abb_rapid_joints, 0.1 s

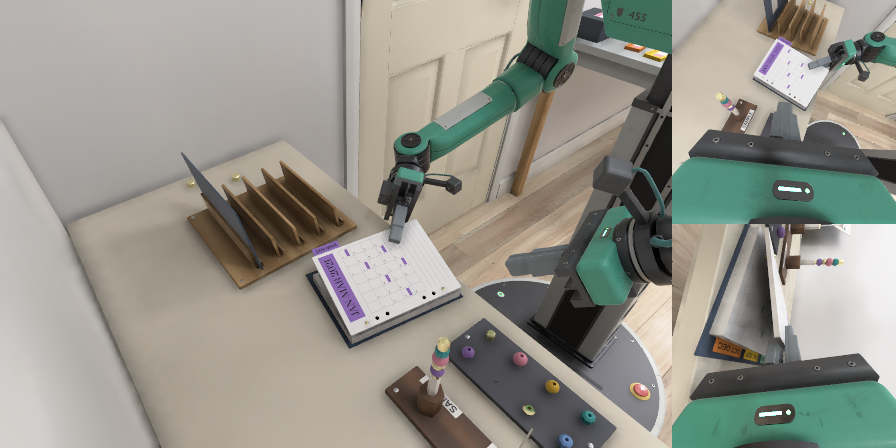R joints -29 5 9 105 96 -42 -17, 414 -227 61, 80 56 -21, 6 27 96, 5. L joints 91 36 -128 119 34 -12 -138, 460 11 220, 14 -73 -67, -98 -18 0, 0. Torso joints 768. Base. Camera 851 151 617, -46 -58 -67, -77 64 -2
T_ROB_R: MoveAbsJ [-29.0,5.5,9.4,104.5,96.5,-42.0,-17.4], vmax, fine, tool0;
T_ROB_R: g_MoveTo 4.5;
T_ROB_L: MoveAbsJ [91.5,35.8,-128.0,119.4,33.9,-12.0,-137.6], vmax, fine, tool0;
T_ROB_L: g_MoveTo 0.0;
Set_torso [768.0];
Set_base [0.0,0.0,0.0];

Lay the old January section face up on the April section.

T_ROB_R: MoveAbsJ [-29.7,7.0,8.0,107.0,90.1,-39.1,-13.4], vmax, fine, tool0;
T_ROB_R: g_MoveTo 39.8;
T_ROB_L: g_MoveTo 0.3;
Set_base [-0.1,0.1,0.0];
